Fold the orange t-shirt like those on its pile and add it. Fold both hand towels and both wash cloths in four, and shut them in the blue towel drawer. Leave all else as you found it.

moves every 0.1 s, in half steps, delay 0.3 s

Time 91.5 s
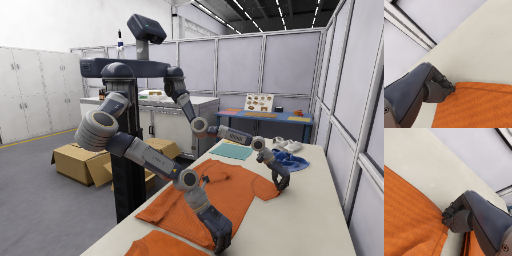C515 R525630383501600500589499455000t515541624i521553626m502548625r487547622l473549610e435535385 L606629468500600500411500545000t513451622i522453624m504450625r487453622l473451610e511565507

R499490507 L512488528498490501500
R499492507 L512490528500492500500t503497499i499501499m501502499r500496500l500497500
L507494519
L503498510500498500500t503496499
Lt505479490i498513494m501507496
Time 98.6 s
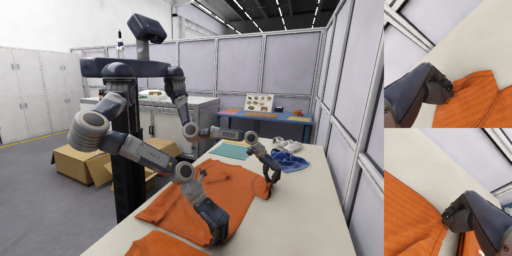C515 R522624385506600497588493453000t516541624i521553626m504548626r487547622l473549610e426538385 L596623473501600499414502551000t514461625i522449626m504450625r488453622l473451609e498573507

R488488508 L483480511
hold
hold
hold
hold
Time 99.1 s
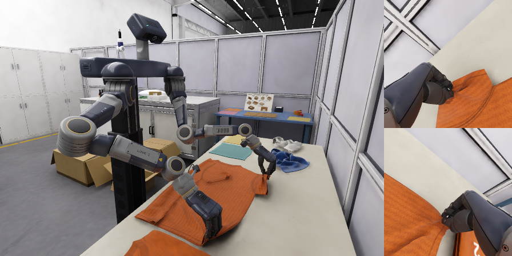C515 R519620387512599493586486451000t516541624i522552626m504548626r487547622l473549610e419541387 L592615476505600498414505551000t514461625i522449626m504450625r488453622l473451609e493575508

hold
hold
L499498503e509512518
Le512520532
Le512518534
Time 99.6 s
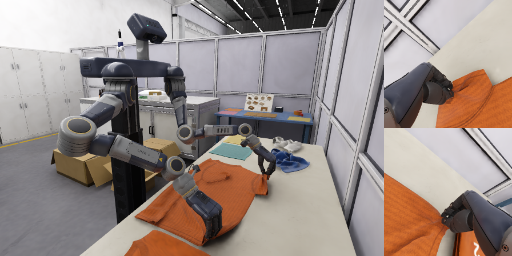C515 R519620387512599493586486451000t516541624i522552626m504548626r487547622l473549610e419541387 L592615476504600498414505551000t514461625i522449626m504450625r488453622l473451609e493575508

Le513514531
Le513512531
Le513512531
Re495518507 L499500503
Re483544520
